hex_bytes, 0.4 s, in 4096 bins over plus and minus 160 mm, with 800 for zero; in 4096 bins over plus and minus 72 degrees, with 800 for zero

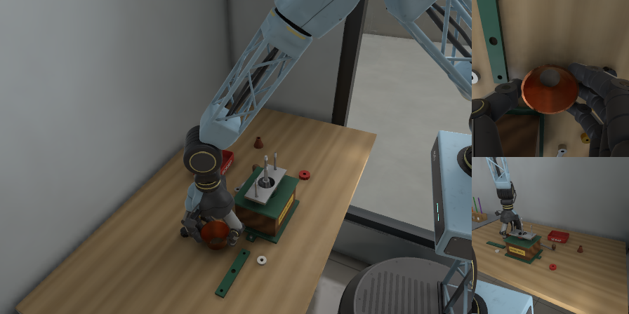R -97 724 574, 0 100 0, -87 0 49, 71, tips 0 -49 176, 30 33 179, 0 45 178, -30 32 178. Camera 767, -4 63 77, 100 6 0

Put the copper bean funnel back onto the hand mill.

7AB7D94888008008008BE8008008008007F27F88008008008007EA806
